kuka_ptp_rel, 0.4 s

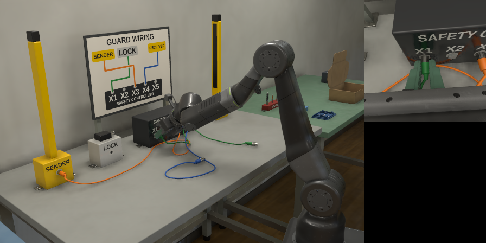R joints 4 29 91 -41 15 48, 692 -131 53, 72 -22 -66, -29 -96 0, 12. Torso joints 261. Base. Camera 4 1111 569, 41 -86 -31, -91 -42 -3

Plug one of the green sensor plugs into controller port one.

PTP_REL {A1 0.03, A2 0.14, A3 -0.17, A4 0.07, A5 -0.06, A6 -0.12}
GRIP(28.5)
SET_base({forward -0.3, left 0.1, turn_left 0.00})
